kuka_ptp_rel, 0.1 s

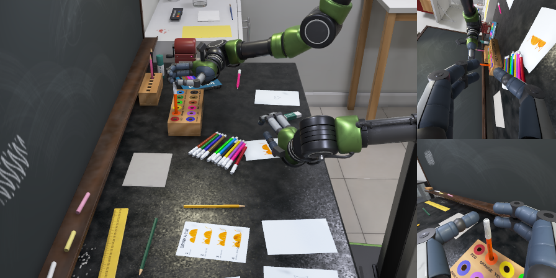R joints 18 14 60 86 -101 -16, 615 -151 155, 72 69 -2, 69 -72 0, 20, tips 0 -19 129, 12 18 131, -12 18 130. L joints 2 -35 116 42 -66 -71, 332 40 128, 52 -85 -13, -14 6 -99, 21, tips 0 20 145, 12 -19 147, -12 -18 146. Torso joints 657. Base. Camera 326 1044 734, 13 -83 -54, -99 -14 -2

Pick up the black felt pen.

R: PTP_REL {A1 0.39, A2 -2.02, A3 6.37, A4 -4.16, A5 -0.65, A6 4.99}
R: GRIP(19.9)
